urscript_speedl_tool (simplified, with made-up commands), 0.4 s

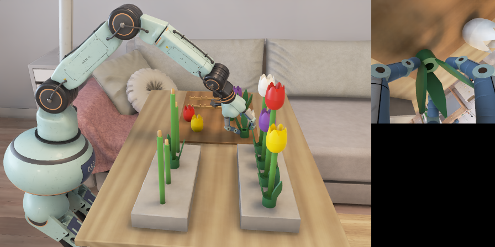R 217 610 1196, 46 86 22, 81 -51 29, 45, tips 0 -31 146, 26 15 146, -26 15 147. Base. Camera 665, -1 45 89, 100 1 0

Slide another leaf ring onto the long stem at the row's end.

speedl(in_tool([0.001, 0.006, -0.010, 0.00, 0.00, 0.00]), a=5)
rq_move(217)
set_thumb([0.000, 0.028, -0.010])
set_index([-0.028, -0.015, -0.012])
set_middle([0.027, -0.018, -0.015])
set_base([0.000, 0.000, 0.000])
